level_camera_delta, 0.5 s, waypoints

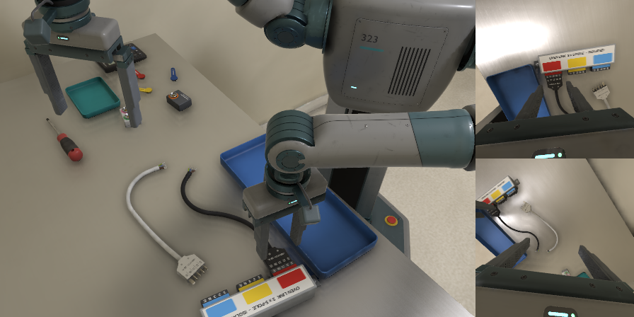R -238 458 559, 0 100 0, -97 0 24, 128. L 75 668 435, 0 100 0, -90 0 -43, 60. Camera 749, 0 71 70, 100 0 0

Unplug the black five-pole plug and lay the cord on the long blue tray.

R500500500500500500500 L501552501500500501500
